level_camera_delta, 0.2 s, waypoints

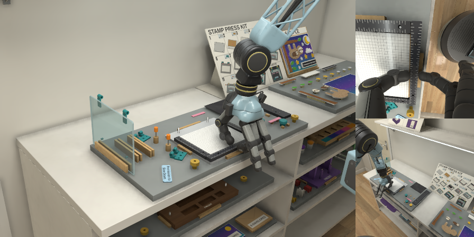R 186 552 980, -6 100 3, 64 6 -77, 17, tips 0 -22 158, 30 111 168, 0 18 159, -30 111 168. Base. Camera 1439, 1 43 90, 100 -3 0

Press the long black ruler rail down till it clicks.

R500493500500500500501t500500500i500512491m500501501r500512491 B500500500
